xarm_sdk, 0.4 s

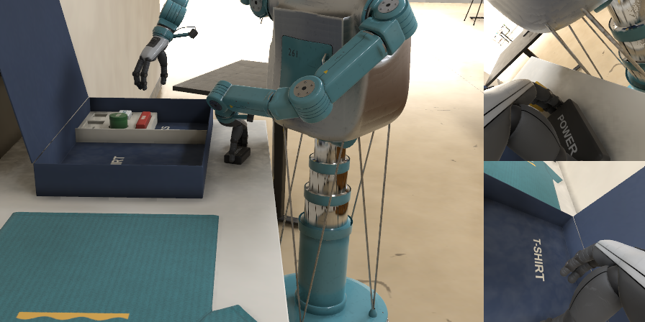R 399 -368 208, 0 0 -100, 98 20 0, 68, tips 15 5 124, 21 88 126, 4 88 126. L 261 -133 22, 0 0 -100, 84 54 0, 91, tips 15 6 124, 21 -100 125, 4 -100 125. Base. Camera 1482 1322 690, -61 -72 -34, -77 64 2
right.set_servo_cartesian([399.2, -367.7, 207.6, 180.0, 0.2, 101.3])
right.set_gripper_position(604)
right.move_thumb(15.3, 5.0, 124.2)
right.move_index(21.4, 88.1, 125.7)
right.move_middle(3.7, 88.4, 125.6)
left.set_servo_cartesian([261.1, -132.7, 22.4, 179.8, 0.1, 122.7])
left.set_gripper_position(803)
left.move_thumb(15.1, 5.5, 124.3)
left.move_index(20.9, -99.9, 125.1)
left.move_middle(4.0, -100.3, 125.2)
base.move(0.0, 0.0, 0.0)

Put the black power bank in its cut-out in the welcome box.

right.set_servo_cartesian([399.1, -367.7, 207.6, 180.0, 0.2, 101.3])
right.set_gripper_position(610)
right.move_thumb(15.3, 4.8, 124.2)
right.move_index(21.3, 88.3, 125.7)
right.move_middle(3.8, 88.6, 125.6)
left.set_servo_cartesian([268.9, -123.6, 69.9, 179.8, 0.1, 123.5])
left.set_gripper_position(675)
left.move_thumb(15.4, -14.3, 126.2)
left.move_index(20.3, -85.7, 127.2)
left.move_middle(4.1, -92.8, 125.5)
base.move(0.0, 0.2, 0.0)
